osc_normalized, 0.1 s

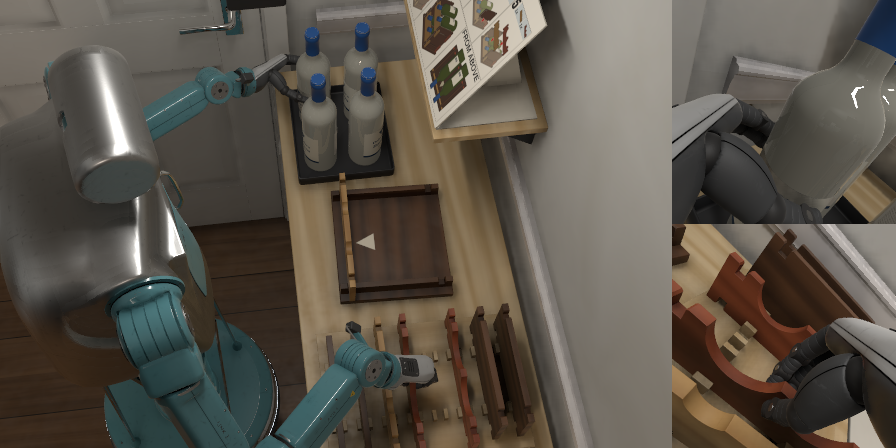R 446 -341 68, 2 -1 -100, 97 -26 2, 7, tips 15 36 125, 24 59 125, 7 59 126. L 505 356 123, 72 -56 -41, -61 -79 0, 67, tips 15 -7 124, 21 -90 125, 4 -90 125. Base. Camera 130 -742 1671, 17 43 -89, 93 -37 0

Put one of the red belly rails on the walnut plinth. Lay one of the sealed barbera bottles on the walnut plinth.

[0.002, 0.001, 0.031, 0.000, 0.000, 0.000, 1.00, 0.000, 0.000, 0.000, 0.000, 0.000, 0.000, 0.000, 0.000, 0.000, 0.001, 0.000, 0.017, 0.000, 0.000, 0.000, -0.10, 0.000, 0.000, 0.000, 0.000, 0.000, 0.000, 0.000, 0.000, 0.000, 0.000, 0.000, 0.000]
